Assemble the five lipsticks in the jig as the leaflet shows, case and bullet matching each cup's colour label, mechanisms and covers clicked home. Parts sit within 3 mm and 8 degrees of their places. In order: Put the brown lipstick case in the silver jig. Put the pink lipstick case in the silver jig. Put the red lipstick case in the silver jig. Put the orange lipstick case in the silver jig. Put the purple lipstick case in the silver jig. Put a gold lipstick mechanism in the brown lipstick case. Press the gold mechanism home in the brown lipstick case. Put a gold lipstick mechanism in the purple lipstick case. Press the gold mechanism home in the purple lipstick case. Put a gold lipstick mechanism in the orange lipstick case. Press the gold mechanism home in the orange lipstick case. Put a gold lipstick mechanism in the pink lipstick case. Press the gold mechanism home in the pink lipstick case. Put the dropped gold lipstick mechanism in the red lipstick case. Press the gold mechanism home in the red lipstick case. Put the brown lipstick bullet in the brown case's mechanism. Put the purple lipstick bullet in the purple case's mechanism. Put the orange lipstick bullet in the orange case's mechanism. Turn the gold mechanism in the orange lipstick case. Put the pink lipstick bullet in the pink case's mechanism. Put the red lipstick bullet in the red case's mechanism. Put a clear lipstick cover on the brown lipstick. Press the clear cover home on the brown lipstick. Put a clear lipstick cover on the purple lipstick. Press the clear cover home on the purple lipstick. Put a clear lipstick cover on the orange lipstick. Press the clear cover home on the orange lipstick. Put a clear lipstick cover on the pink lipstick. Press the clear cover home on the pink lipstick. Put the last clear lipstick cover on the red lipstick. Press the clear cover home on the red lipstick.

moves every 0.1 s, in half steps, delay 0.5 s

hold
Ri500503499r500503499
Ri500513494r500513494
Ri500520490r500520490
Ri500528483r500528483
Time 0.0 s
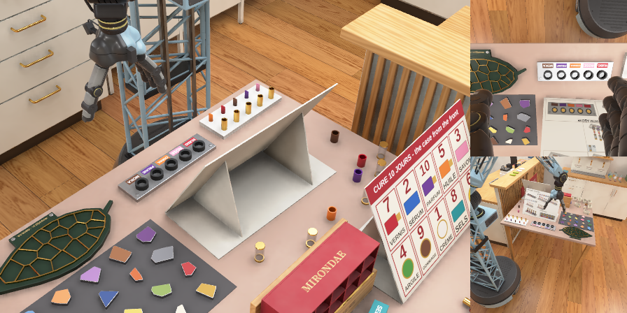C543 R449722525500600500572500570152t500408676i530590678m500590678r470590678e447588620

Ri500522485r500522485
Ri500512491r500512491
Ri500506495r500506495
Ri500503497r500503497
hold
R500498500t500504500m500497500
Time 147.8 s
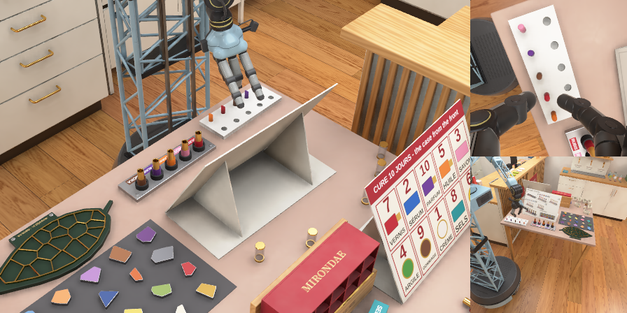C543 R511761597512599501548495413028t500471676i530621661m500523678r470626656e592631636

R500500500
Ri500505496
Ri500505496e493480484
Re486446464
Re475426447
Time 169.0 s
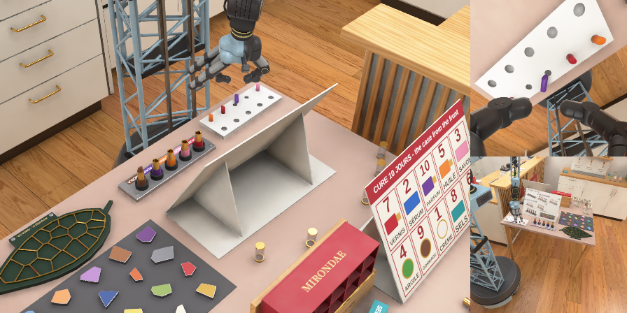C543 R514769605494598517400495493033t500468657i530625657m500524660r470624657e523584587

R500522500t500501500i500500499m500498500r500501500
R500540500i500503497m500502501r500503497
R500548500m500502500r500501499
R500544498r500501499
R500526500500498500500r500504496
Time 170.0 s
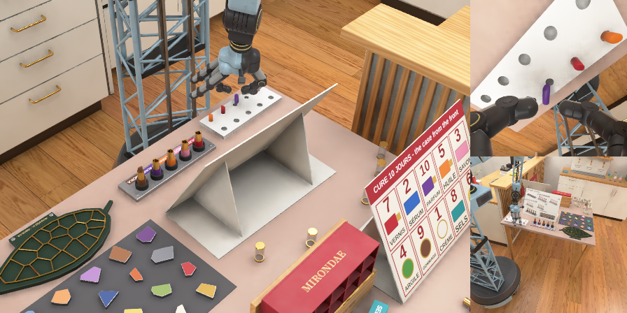C543 R514779605495598517400495498025t500474658i530622660m500523660r470622659e519595579

R502522509500498500500t500503499i500494505m500495498r500500499
R501528506t500499500i500499501m500499500r500503497
R500528502t500501499i500499501m500497499r500503497
R500522500t500500501i500503498m500501501r500506495
R500514500m500501501r500503497
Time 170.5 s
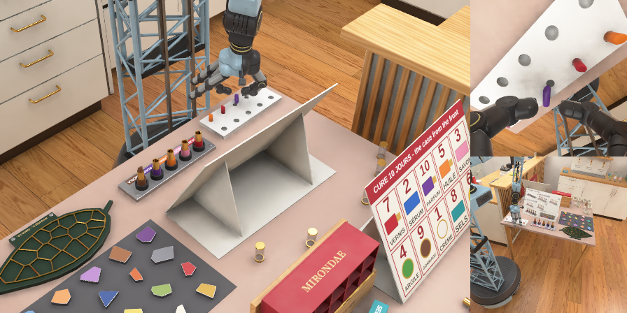C543 R515780605495598517400495497024t500475658i530625656m500523660r470621660e519596579

R500506498r500505496
Ri500501499r500503497
hold
hold
R500504500
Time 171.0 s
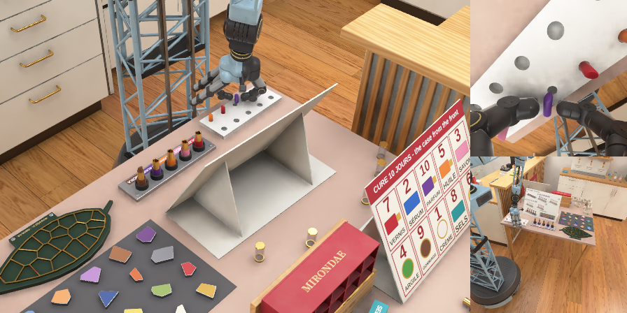C543 R515786606495598517400495496020t500476658i530625657m500520659r470621661e519603576

R500508500
R500500500t500499500
hold
hold
hold
hold
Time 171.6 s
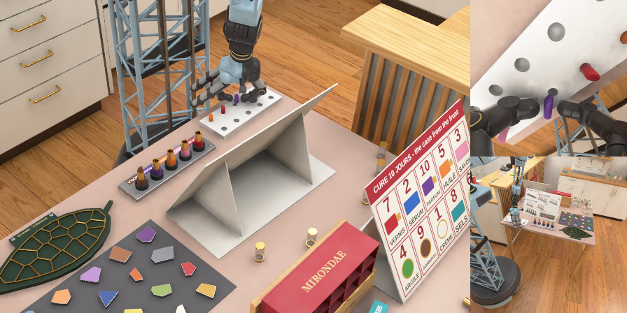C543 R515786606495598517400496496021t500477657i530623658m500521660r470625657e518604575

hold
hold
R498504500
R498508500
R500500500t500500501
hold
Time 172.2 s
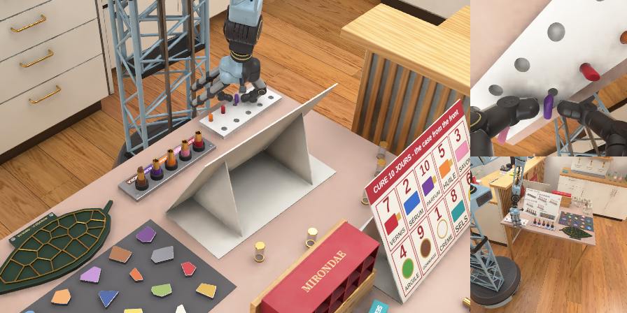C543 R515786606495598517400496496021t500476657i530623658m500521660r470625657e518604575

hold
hold
hold
hold
Rt500501501m500499500
Rt500504500m500496500
